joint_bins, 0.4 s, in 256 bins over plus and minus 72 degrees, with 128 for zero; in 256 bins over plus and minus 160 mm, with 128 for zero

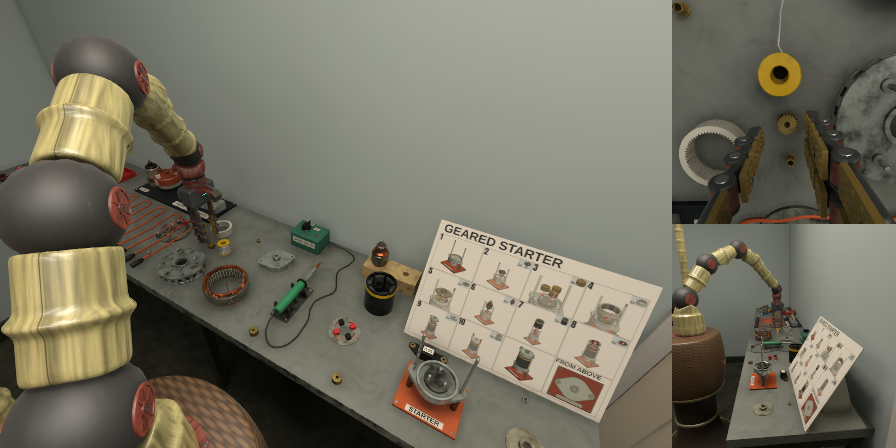R joints -43 39 17 78 -1 46 -50, 533 464 61, 1 -1 -100, -100 -6 -1, 36. Torso joints 198. Base. Camera 40 -297 710, 69 41 -60, 52 -85 2

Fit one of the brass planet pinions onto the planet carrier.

128 132 130 127 129 125 128 70 128 128 128 128
